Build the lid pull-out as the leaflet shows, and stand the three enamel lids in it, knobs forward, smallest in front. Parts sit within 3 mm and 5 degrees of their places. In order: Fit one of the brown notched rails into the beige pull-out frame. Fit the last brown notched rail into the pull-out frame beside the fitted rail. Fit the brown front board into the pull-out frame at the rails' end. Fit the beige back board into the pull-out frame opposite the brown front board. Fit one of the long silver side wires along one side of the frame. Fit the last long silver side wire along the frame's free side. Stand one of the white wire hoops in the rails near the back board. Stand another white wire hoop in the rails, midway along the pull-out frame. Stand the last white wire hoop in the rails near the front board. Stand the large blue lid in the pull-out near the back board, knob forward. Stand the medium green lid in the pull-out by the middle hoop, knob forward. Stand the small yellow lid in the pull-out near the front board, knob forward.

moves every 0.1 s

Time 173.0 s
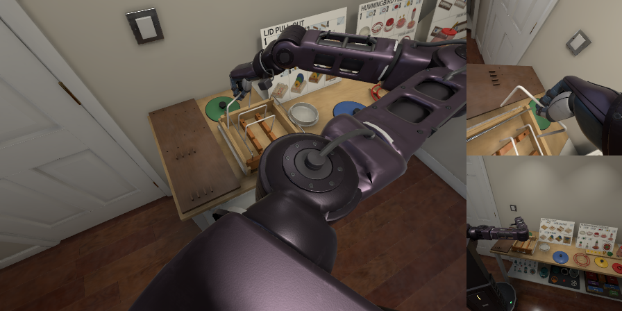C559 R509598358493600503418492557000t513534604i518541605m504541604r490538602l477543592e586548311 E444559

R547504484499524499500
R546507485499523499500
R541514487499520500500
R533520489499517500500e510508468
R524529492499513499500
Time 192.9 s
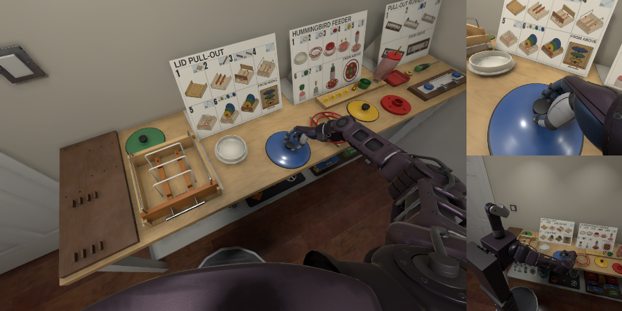C558 R557649356456587477454500589024t513521604i520558605m504556605r492534551l483533546e595587285 E495558

Rr500500498l500500498
hold
Rt501520494i499488497m501491496r500501498l500501498
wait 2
R499498499t501522493i498487496r500501499l500501499
Rt502524492i497486496m500489495
Rt502527490i497484495m500488494
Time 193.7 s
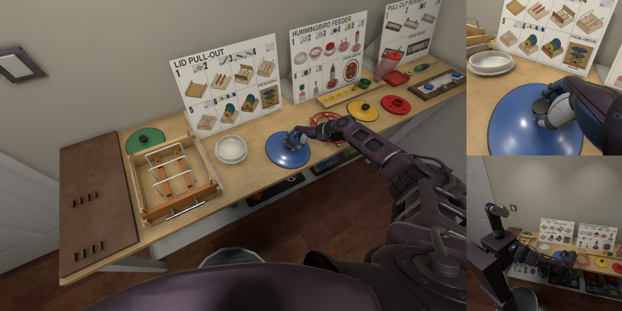C558 R557649356456587477455501589023t512520604i520557605m505556605r492535548l482535543e595587285 E495558

Rt503528489m500487494r499501499
Rt502521493i498487496m500491496
R499495499t501520494
R499475499e512484497
R499452499t502520494i498488496e520472495
R500439499t503522493i498488496e521468494
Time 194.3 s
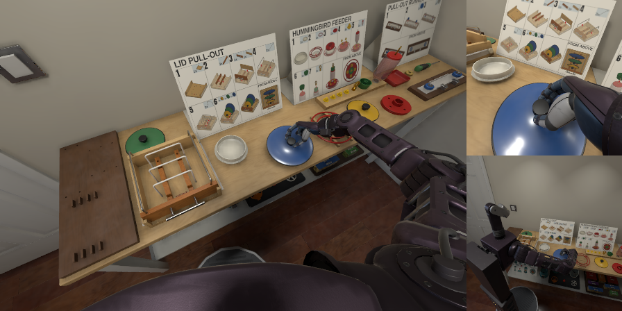C558 R557640356456587477455500589023t511520604i520557605m505555605r491536547l482535543e599581284 E495558

R499438498t504525492i498486496m499490496e518469493
R495438498t505528490i498485495m499489495
R488443497502498499500t505529489m500488495
R472457493507490495500i497484495
R456473489512482490500
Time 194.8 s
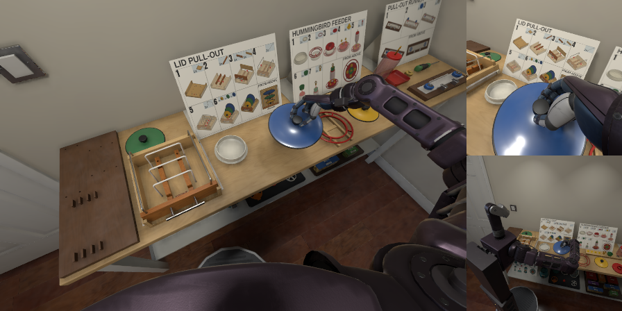C558 R552612355460589479450498587022t511521604i521557605m505555605r491536547l482535543e605568282 E495558

R445483486515478487500
R442487485516478486500
R441488484515478487500
R441488484515478487500e479497526
R441488484515478487500e474496529
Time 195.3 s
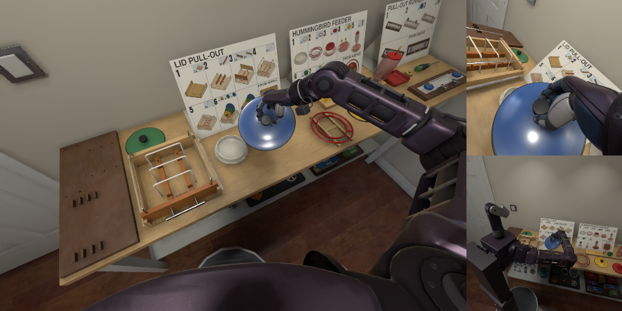C558 R525605348488599494420494560022t511521604i520557605m506555605r491536547l482535543e598567293 E495558

R440489484516478487500t506528489i497483494e470496530
R440490483517478489500
R442491483517478491500
R443493482519478495500
R444495483520478499500
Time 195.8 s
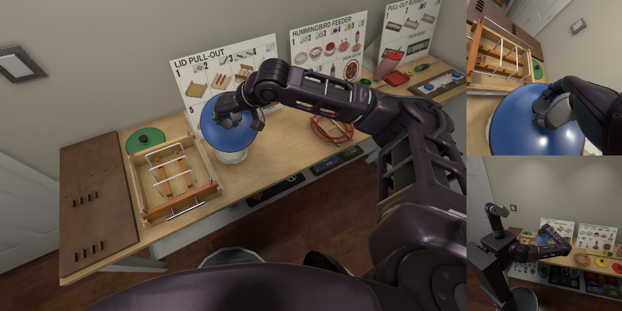C558 R496601341503597524403497523022t514521604i520558605m505554605r491536547l482535543e581567307 E495558

R445496482521478501500
R444496482521478502500
R444496482521478502500t501528489m499490496
R445497483521478502500e463504511
R445497484521478502500
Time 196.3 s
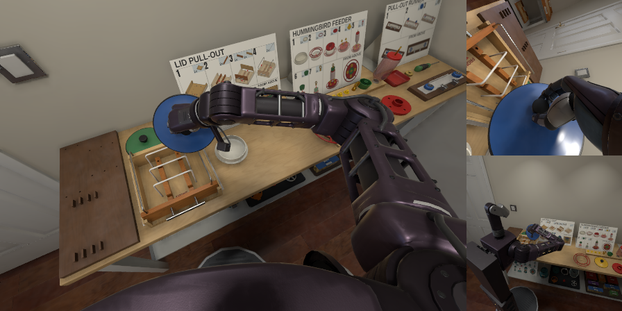C558 R467599333485582555402494482022t514521604i520558605m504554605r491536547l482535543e562570313 E495558

R447497485520479502500
R456497487517482501500
R468498490513487501500
R483499494507493501500
hold
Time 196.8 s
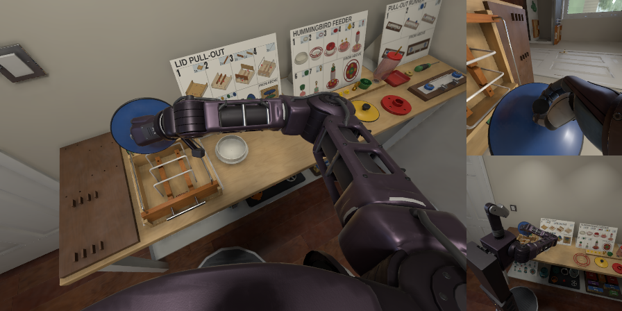C558 R448598328466566567411500455022t513521604i519558605m504554605r491536547l482535543e549571316 E495558

R500499499
hold
hold
Rt501528490
hold
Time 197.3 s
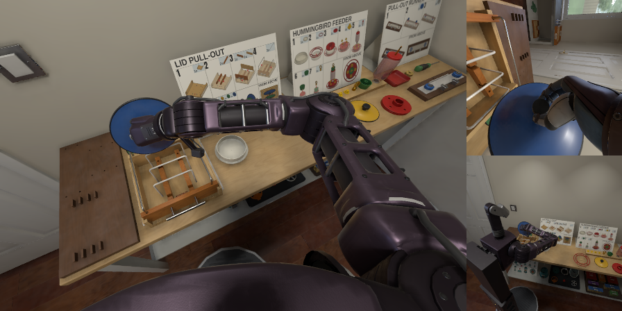C558 R447598328466566567411500455022t513521604i519558605m504554605r491536547l482535543e548571316 E495558

hold
hold
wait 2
R500500498
hold
hold
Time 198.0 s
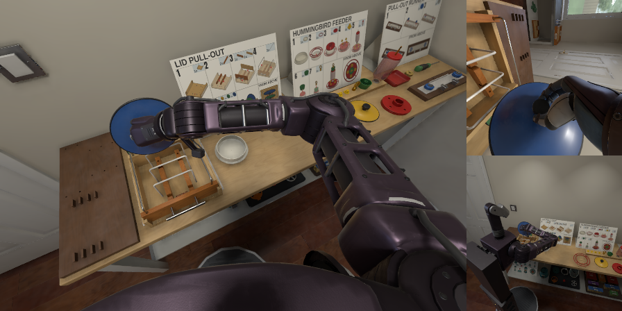C558 R448598328466566567411500455022t512521604i519558605m504554605r491536547l482535543e548571316 E495558

hold
R499511501501502499500
R500524502502504499500
R500532502501504499500
R500531502501503500500
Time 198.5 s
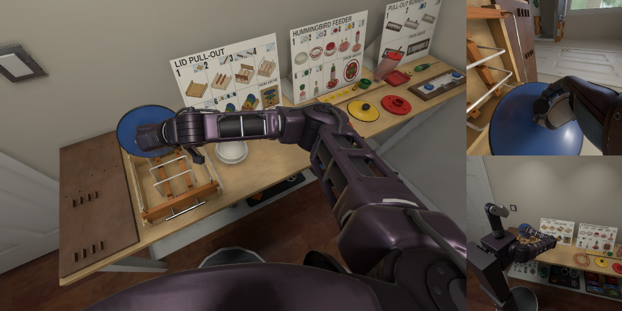C558 R448606329469565569409501459022t512521604i519558605m504554605r491536547l482535543e548577314 E495558

R499531501501502500500t501528489i498483495m501489495
R499529500
R499525500
R499518500
R499509499
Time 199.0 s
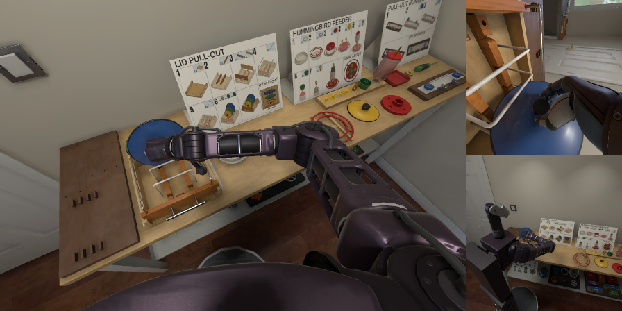C558 R448620330471565570408501460022t510521604i520557605m506555606r491536547l482535543e547586310 E495558

Rt505528489
R500499499
hold
R500499499
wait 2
R499500499500502500500t506528489m499488494
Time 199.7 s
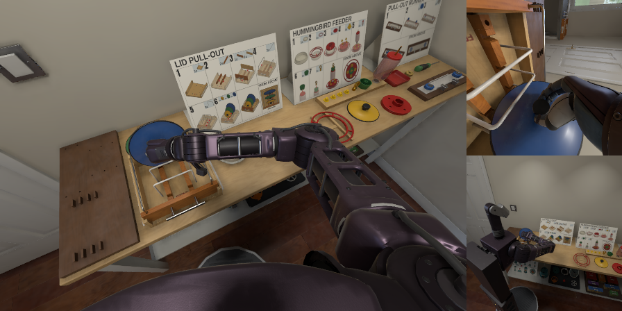C558 R448621330471565570408501460022t510521604i520557605m506555606r491536547l482535543e547587310 E495558

R499502499501504500500
R499504499501504500500
R500505498
R500505499
R499505499499500499500
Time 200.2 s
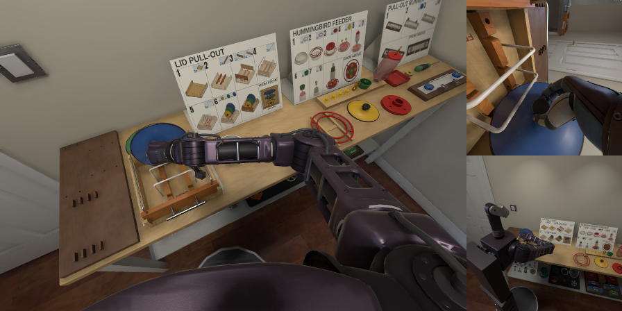C558 R448623331474564572407501465022t513521604i520558605m505554605r491536547l482535543e547590308 E495558

R499499499500500500500
R499498498
R499499499501500500500
R499499499
hold
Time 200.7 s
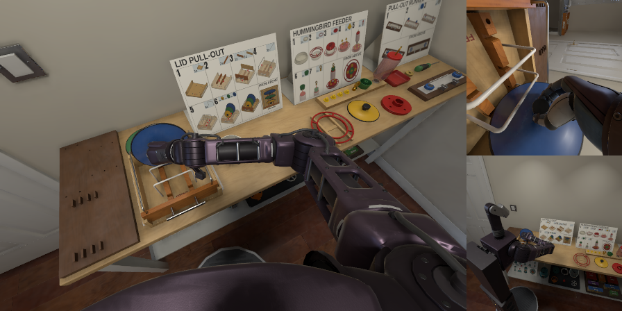C558 R448623331474564572406502465022t513521604i520558605m505554605r491536547l482535543e547590308 E495558

hold
R499499499500499500500t502528489i498482494m500490496
R500498498499498500500
R500498498499497500500
R500500499499498499500
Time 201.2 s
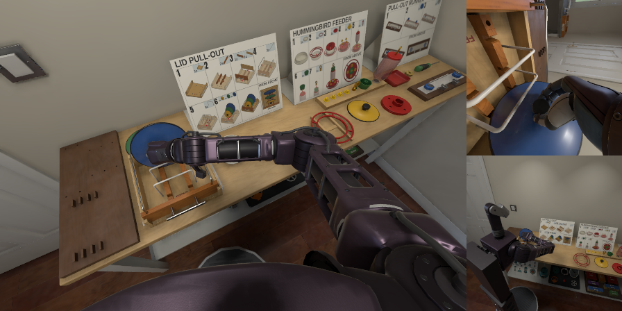C558 R448623330472565571407501462022t512521604i521557605m505555605r491536547l482535543e547588309 E495558

R499503500498499499500
R498504501497500499500
R499499499501500500500
hold
hold
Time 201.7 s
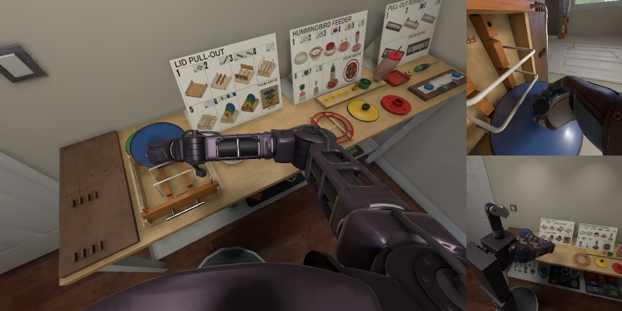C558 R447623330472566570408502461022t511521604i521557605m505554605r491536547l482535543e547588309 E495558

hold
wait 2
R500498499501502500500
R500497499502503501500
hold
Rt505528489m500489495
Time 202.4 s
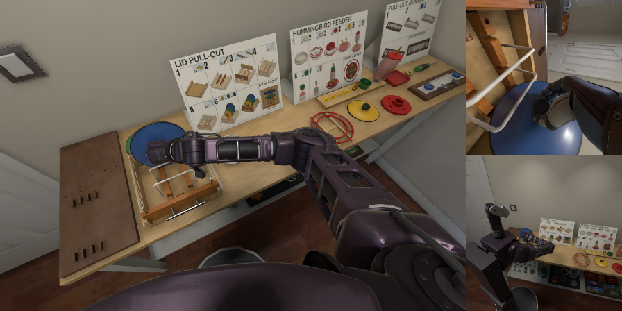C558 R448622331473565572407501464022t511521604i521557605m505555605r491536547l482535543e547589308 E495558

hold
hold
R499499499
R498499500
R498500500
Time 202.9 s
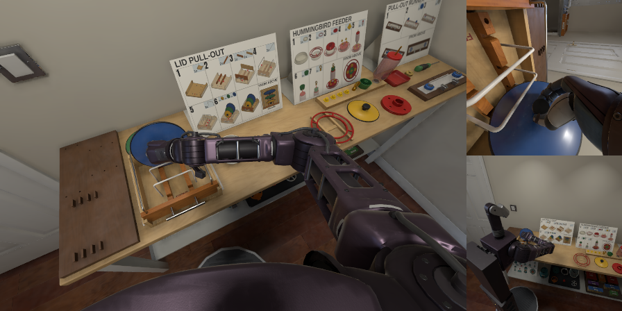C558 R447622331473564572407501464022t512521604i521557605m505554605r491536547l482535543e546589308 E495558

R499503499
R499505498
R499505499500500499500
R499504500499500499500
R499503500497500498500
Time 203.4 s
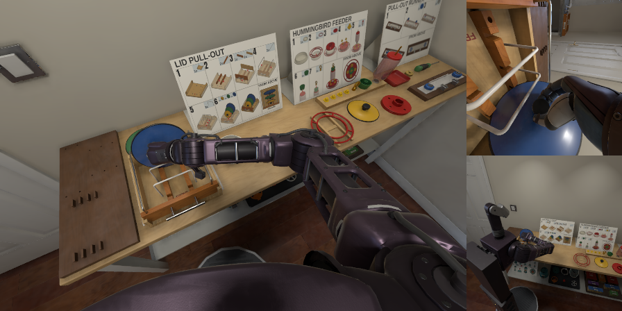C558 R447625331474565571407502464022t512521604i521557605m505554605r491536547l482535543e546590308 E495558

R499503501496500498500
R498503501496500498500
R498503501496500498500
R499502500
R500501499499500499500
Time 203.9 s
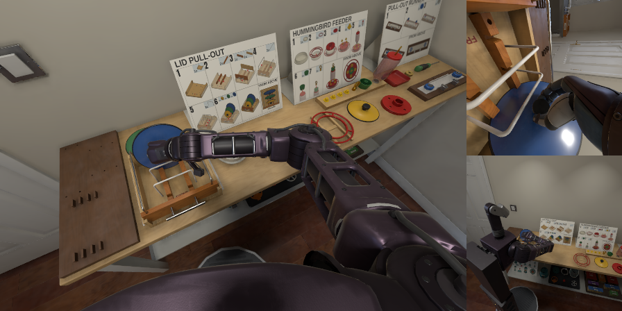C558 R447626332476571567407503464022t512521604i521557605m505554605r491536547l482535543e544587310 E495558

R500499499500500500500t505529489i496482494m500490496
R499499499501500500500
hold
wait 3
R500500499t503522493i498486496m500492497
Rt501508498i499495499m500497499
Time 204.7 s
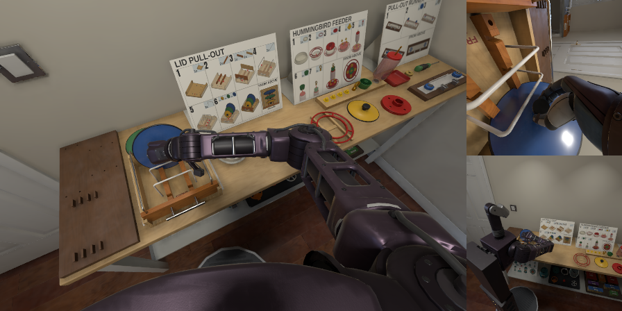C558 R447626332476570567407503464023t513521604i520558605m505555605r491536547l482535543e544587310 E495558

Rt500499500i500501500m500501500
Rt500497500i500503500m500503500
Rt500495500i500505500m500505500
Rt500491500i500510500m500512500r500500501l500500502
Rt500494500i500508500m500513500r500498505l500499503
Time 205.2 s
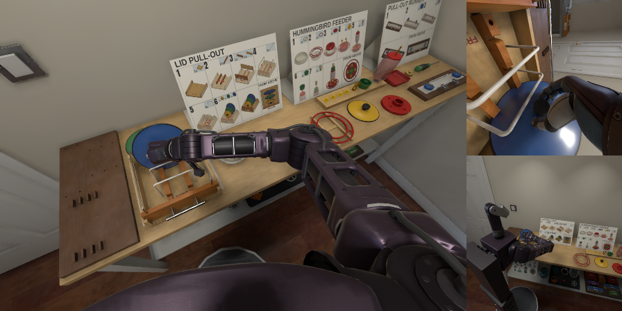C558 R447626332476570567407503464039t512513604i520566606m505564606r491536548l482535544e544587309 E495558

Ri500502500r500499504l501498505
Rm500501500
Rr501499503l500500502
Rm500497500l500500501
Rt500501500r500499503l500500501
Rl500500501
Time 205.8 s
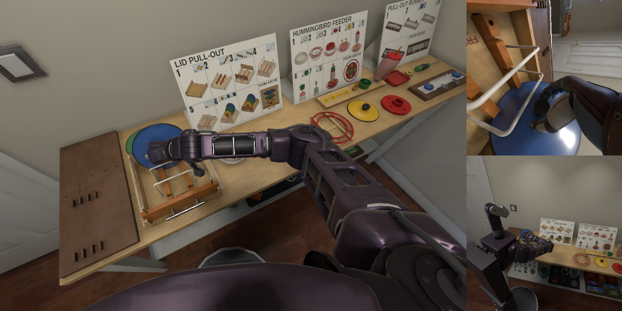C558 R447626332476570567407503464042t512512604i520566606m505566605r492533554l482533549e544587309 E495558

Rl500500501
hold
Rl501500501
R501488493
R505468482
R508452479
R509444485499501501500
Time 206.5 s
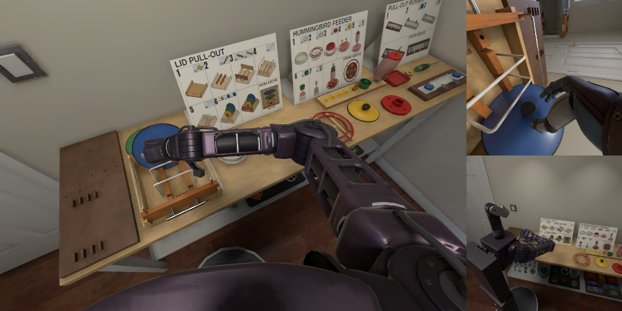C558 R449616327476570567407503464041t512512604i520566606m505566605r491533555l482533550e546584311 E495558

R517447495495505503500
R532456504489513507500
R545465510484518511500
R552469512481520513500
R553470513481521513500
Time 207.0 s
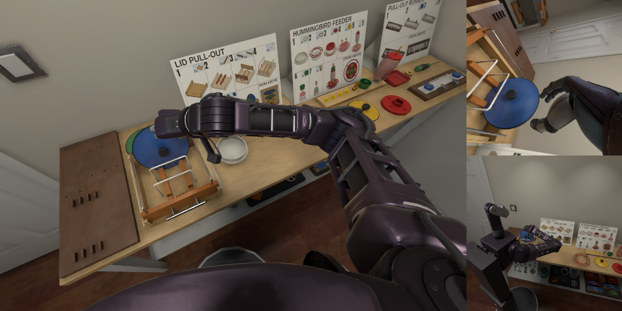C558 R466594328479580557402484486041t512512604i520566606m505566605r491533555l482533550e563577312 E495558

R552471512481521513500
R552471512481520513500
R552471512481520512500e547484480
R552471513482520512500e544481478
R552471512482521512500
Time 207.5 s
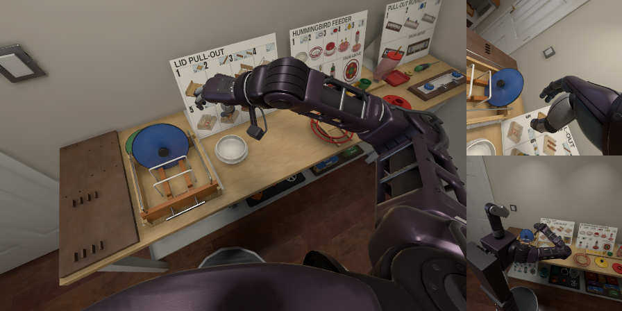C558 R493580334477590536411466529041t512512604i520566606m505566605r491533555l482533550e586570302 E495558

R554473512482521513500
R555478513482521512500
R556486513482522511500
R557492513483523510500
R558496513484524509500
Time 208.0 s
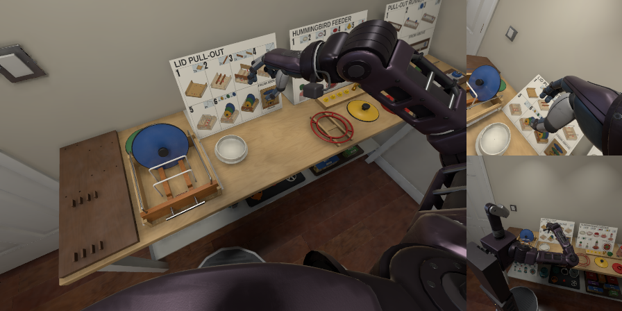C558 R521570341467593517438465570041t512512604i520566606m505566605r491533555l482533550e604563286 E495558

R559498513484524509500
R559499513484524509500
R559499513484523509500
R559498513484523508500
R558499513483523508500
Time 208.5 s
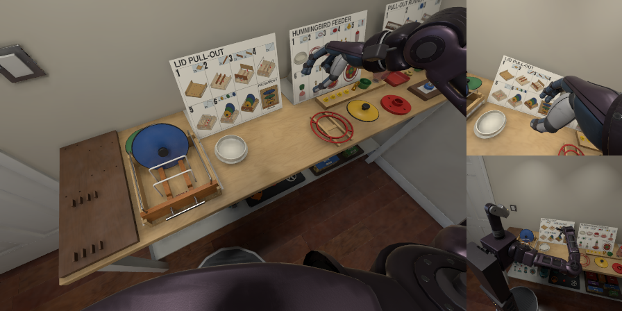C558 R552570348457590506478483596041t512512604i520566606m505566605r491533555l482533550e613557272 E495558

R552499511485521508500
R541499508489517506500
R526499505493511503500
R510499502497505501500
R501499501
